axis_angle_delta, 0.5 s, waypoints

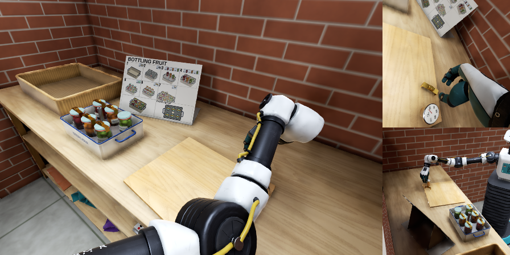R 460 -693 105, 0 0 -100, 99 16 0, 26, tips 15 26 124, 24 68 125, 6 67 125, -10 40 66, -22 39 59. Base. Camera 19 -432 525, 82 -9 -56, -8 -100 4

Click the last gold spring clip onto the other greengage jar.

position: 0.0 1.8 -3.3; gripper: 2.0; thumb: 0.1 0.6 -0.1; index: 0.0 -0.4 0.0; middle: 0.0 -0.3 0.0; ring: 0.0 0.0 -0.1; little: 0.0 0.0 0.0
base: 0.0 0.0 0.0
